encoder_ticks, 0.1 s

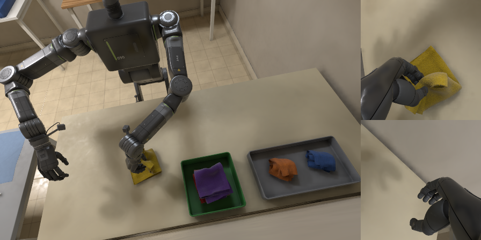R joints 69 70 -75 100 61 -42 28, 539 -354 153, 16 3 -99, 97 20 16, 47, tips 15 16 124, 21 78 125, 4 78 125, -13 78 121, -28 80 109. L joints 75 3 -78 53 75 -78 -26, 535 -13 80, -12 41 -90, -25 87 43, 4, tips 18 -41 122, 22 -62 126, 4 -60 125, -13 -55 122, -28 -56 109. Torso joints 324. Base. Camera 824 210 910, -50 -2 -87, 14 99 -10
2828,2848,1192,3191,2745,1575,2366,47,15,16,124,21,78,125,4,78,125,-13,78,121,-28,80,109,2896,2077,1163,2649,2903,1158,1755,4,18,-41,122,22,-62,126,4,-60,125,-13,-55,122,-28,-56,109,324,0,0,2048

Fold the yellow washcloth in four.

2827,2847,1191,3191,2744,1577,2367,47,15,16,124,21,78,125,4,77,125,-13,78,122,-28,79,109,2912,1980,1099,2495,2930,1175,1716,0,19,-67,110,20,-44,119,5,-50,121,-13,-55,122,-28,-56,109,325,0,0,2048
